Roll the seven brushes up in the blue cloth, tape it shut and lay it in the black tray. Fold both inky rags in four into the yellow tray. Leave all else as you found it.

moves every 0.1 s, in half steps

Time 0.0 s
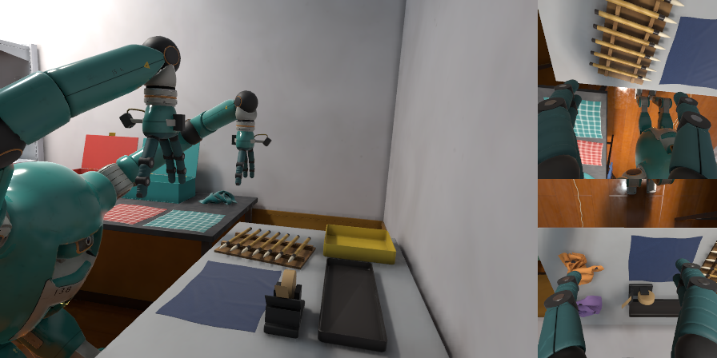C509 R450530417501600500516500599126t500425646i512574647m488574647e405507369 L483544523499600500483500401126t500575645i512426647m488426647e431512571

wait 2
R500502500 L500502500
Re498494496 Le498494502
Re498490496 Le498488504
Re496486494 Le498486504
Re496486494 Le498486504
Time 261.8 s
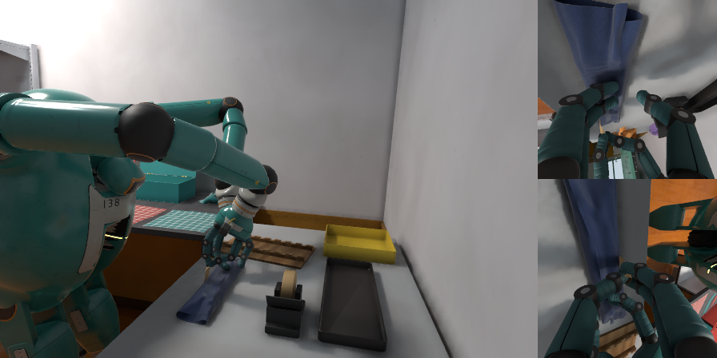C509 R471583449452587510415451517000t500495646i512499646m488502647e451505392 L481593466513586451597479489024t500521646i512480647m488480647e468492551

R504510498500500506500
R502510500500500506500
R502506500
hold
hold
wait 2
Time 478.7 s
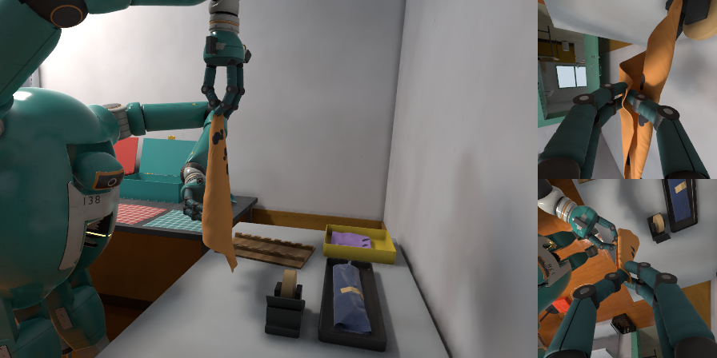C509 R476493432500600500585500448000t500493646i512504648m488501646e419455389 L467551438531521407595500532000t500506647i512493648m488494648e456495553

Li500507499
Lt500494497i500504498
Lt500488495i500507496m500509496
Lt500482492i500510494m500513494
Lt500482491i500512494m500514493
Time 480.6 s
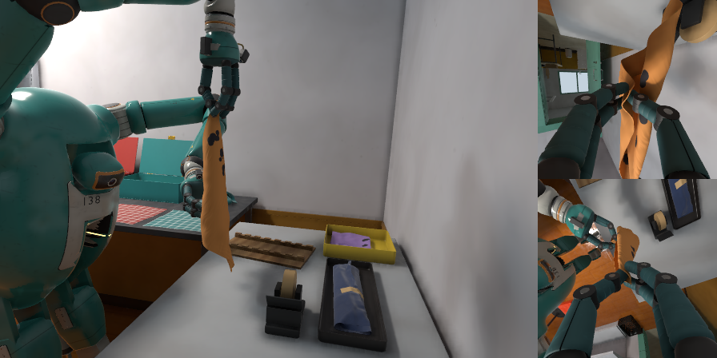C509 R474493431499600502582501443000t500493646i512504648m488501646e418455385 L466550441530527408595499531000t500505646i512494647m488495648e455488555

R478506488504518503500 L487490522518504504500
R476508488504520504500 L486486525521504503500
R473508487506522504500 L483484529524506503500
R470510484507526505500 L482482531527506504500
R466512486507528505500 L479480533530506505500
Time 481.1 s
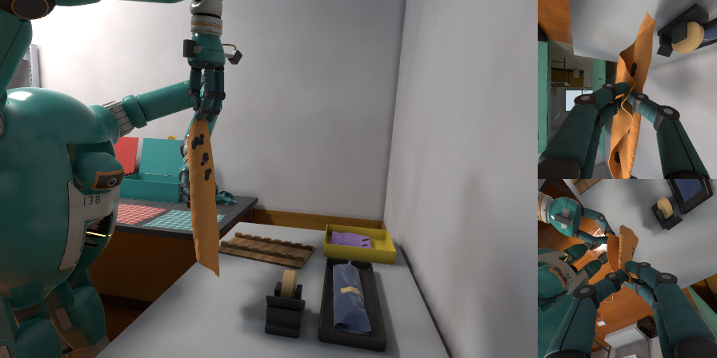C509 R467495428497600508568508427000t500493646i512505648m488501646e413456377 L462547449525547415597496526000t500505646i512494647m488495648e448470556

R466514486507528505500 L479478533530506505500
R463514485509528504500 L479478533530506507500
R464516487509530504500 L479478533532506506500
R465516489507530505500e466502463 L480478530531506504500
R463518489507530505500e463498467 L479476529531506504500
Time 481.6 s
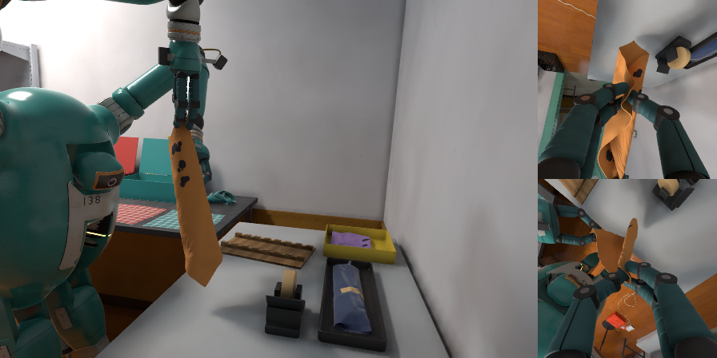C509 R458500424496599516545516412000t500493646i512505648m488500646e405457366 L456541459518570431598494519000t500505646i512494647m488495648e433447551

R464520491507528505500 L479476529532506506500
R464520491507528505500 L480474526532506506500
R465522493507528505500 L480476523531504504500
R466522495508530503500 L480474523531504504500e443458466
R464524496508530503500 L480474523531506504500e452468475
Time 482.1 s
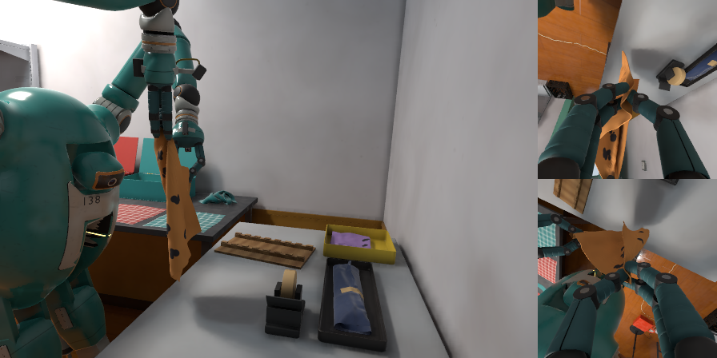C509 R448505422497597524520524405000t500493646i512505648m488500646e395458357 L451535466511587453599494513000t500505646i512494647m488495648e416431541

R465524497507528505500 L480474523531506504500e460476478
R464522500507528505500 L479470520531506504500e465480480
R466528499507528505500 L480472519530506505500e482490491
R467526501509528504500 L482472518530506505500e491496496
R470526502509526504500 L483474515530504505500e497498495
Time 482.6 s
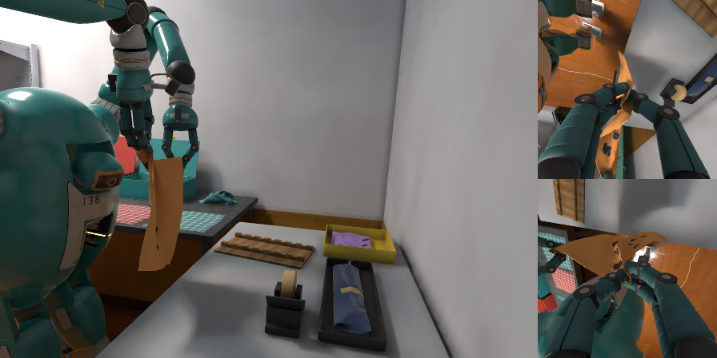C509 R439512422501595531493531405000t500493646i512505648m488500646e386461350 L445527473505597478600496506000t500505646i512495647m488495648e409427537

R472524503506524504500 L484476513527504504500e501500493
R475520504504522503500 L485478510522504504500e502500495
R477518503504518503500 L485482510518504504500e504500494
R481516503504516503500 L488484508517504503500e504500494
R484512504504514503500 L492486506514502502500e504500494
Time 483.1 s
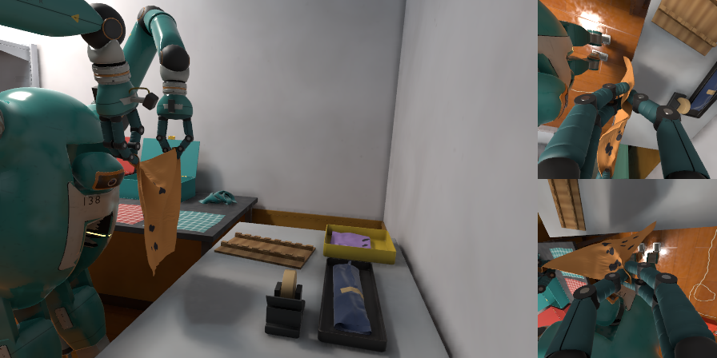C509 R432518423505593535474535410000t500493646i512505648m488500646e379464347 L441521476501600498600499502000t500505646i512495647m488495648e409427536

R487512502504510503500 L494492505511502504500e508504494
R491506500503508501500 L495492503507502501500e506504499
R494506501 L496496502504502500500e507504501
R496502502500502500500 L498498501503500501500e505502502
R500500500 Le503500501
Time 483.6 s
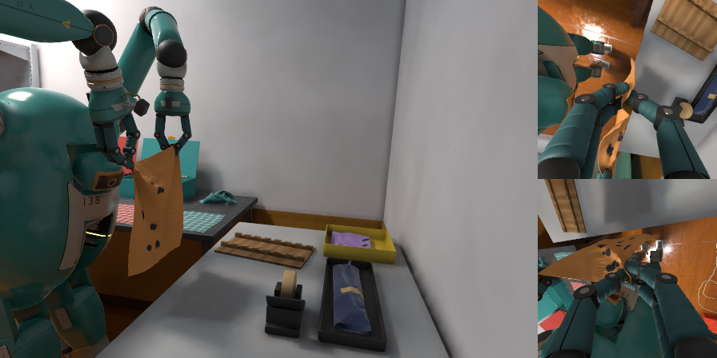C509 R430520424506593537468537413000t500493646i512505648m488500646e377465345 L439520477500600505600500501000t500505646i512495647m488495648e411428535

hold
hold
hold
hold
hold
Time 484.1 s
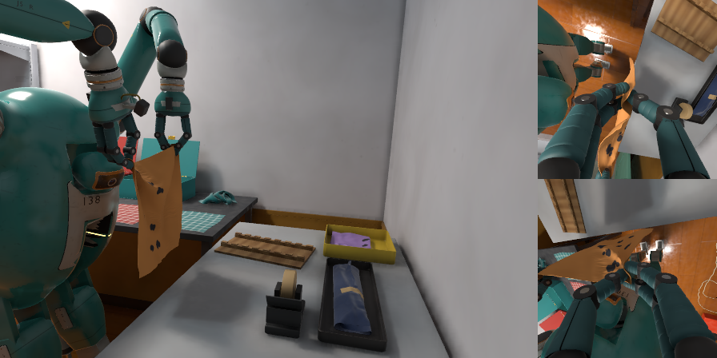C509 R430520424506593537468537413000t500493646i512505648m488500646e377465345 L439520477500600505600500501000t500505646i512495647m488495648e411428535

hold
hold
hold
hold
hold
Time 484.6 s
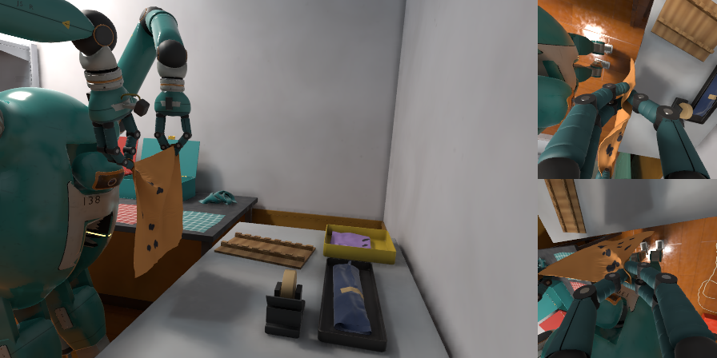C509 R430520424506593537468537413000t500493646i512505648m488500646e377465345 L439520477500600505600500501000t500505646i512495647m488495648e411428535

hold
hold
hold
hold
hold
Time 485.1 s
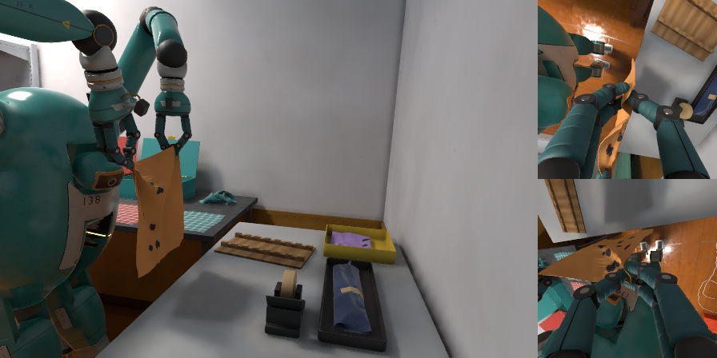C509 R430520424506593537468537413000t500493646i512505648m488500646e377465345 L439520477500600505600500501000t500505646i512495647m488495648e411428535

hold
hold
hold
hold
hold
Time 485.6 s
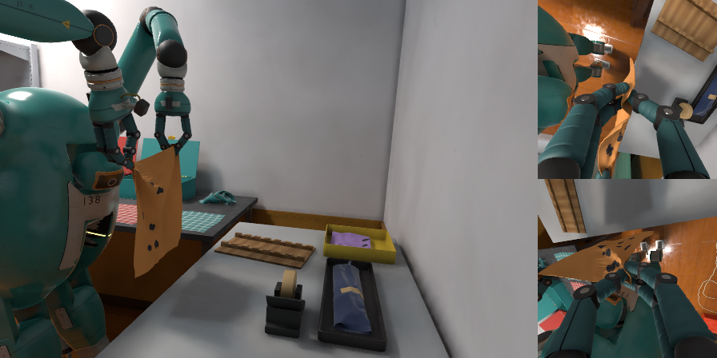C509 R430520424506593537468537413000t500493646i512505648m488500646e377465345 L439520477500600505600500501000t500505646i512495647m488495648e411428535

hold
hold
hold
hold
R498504501 L498504501
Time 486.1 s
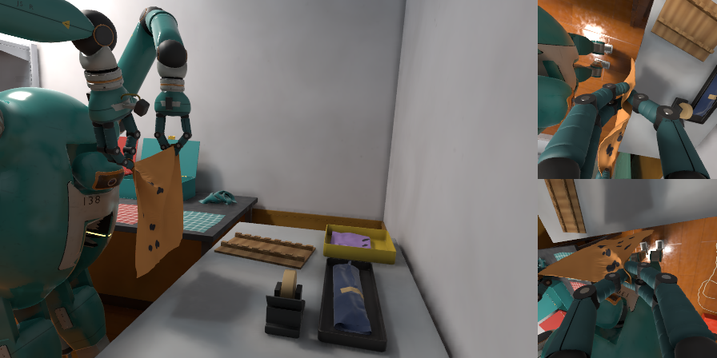C509 R430520424506593537468537413000t500493646i512505648m488500646e377465345 L439520477500600505600500501000t500505646i512495647m488495648e411428535

R496508500 L498508501e511506504
R496516500 L497516499e518510504
R493522499 L495522498e521512503
R490528498 L493528499e522512504
R490530498 L493532499e528516502
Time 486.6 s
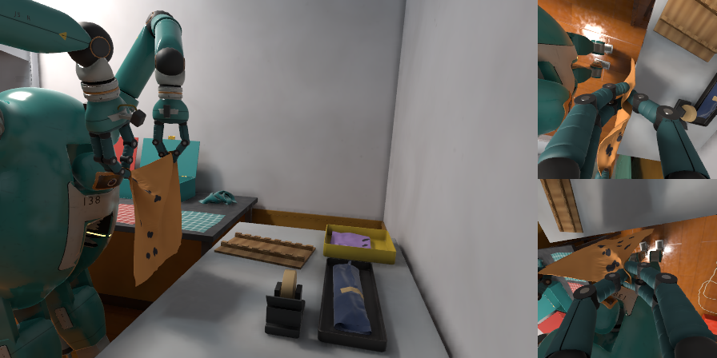C509 R428525424506593537468537413000t500493646i512505648m488500646e377466345 L438525477500600505600500501000t500505646i512495647m488495648e415430536

R488536499 L493538499e531518500
R488538499 L492540497e533520499
R490538498 L492538497e533522499
R491538500 L493540499e534524496
R494538501 L496540497e534524496
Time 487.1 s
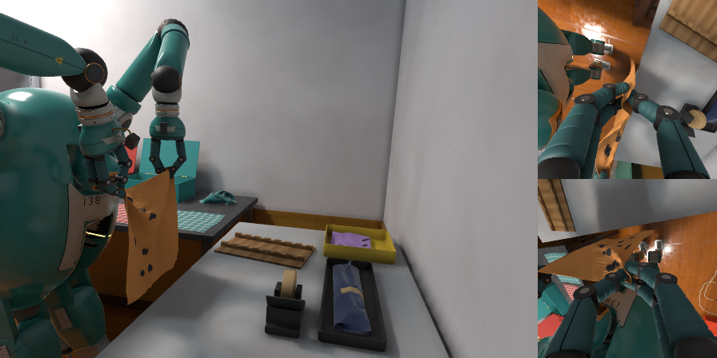C509 R426536423506593537468537413000t500493646i512505648m488500646e377469343 L436536476500600505600500501000t500505646i512495647m488495648e424436535

R496538500 L497538499e532524497
R499542498 L499542498e530524489
R502538499 L502540499e519514484
R506536499 L506536499
R513532498 L513532498
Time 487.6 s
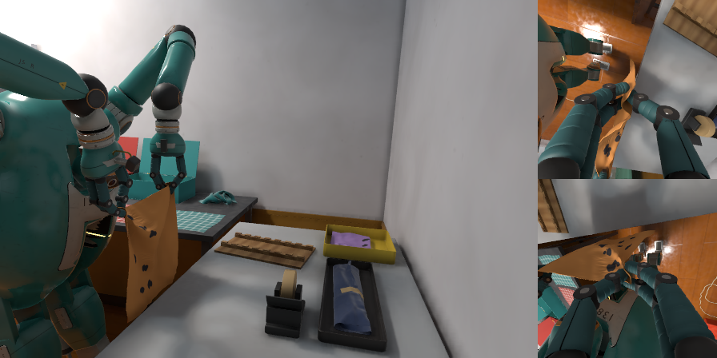C509 R426546423506593537468537413000t500493646i512505648m488500646e380471343 L437547476500600505600500501000t500505646i512495647m488495648e431441532

R522530495 L522530495
R533524495 L531524495
R541518493 L539518494
R546514493 L544514494
R550512493e530502512 L548512494
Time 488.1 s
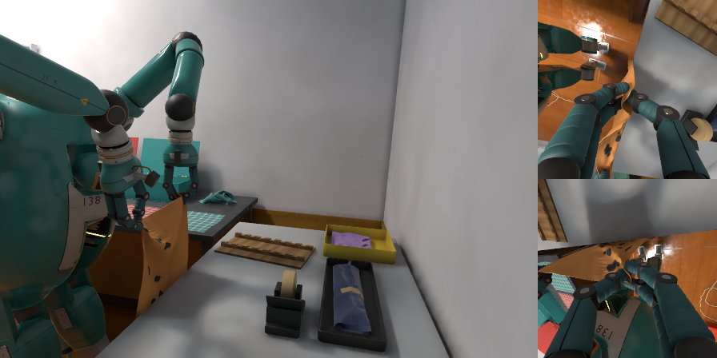C509 R436552421506593537468537413000t500493646i512505648m488500646e387473345 L446552474499600505600501501000t500505646i512495647m488495648e436446529

R552512492e528498511 L548510494
R552512492 L550512493
R551514490500502500500 L550514493
R551516490 L550516493
R549516491 L550516493
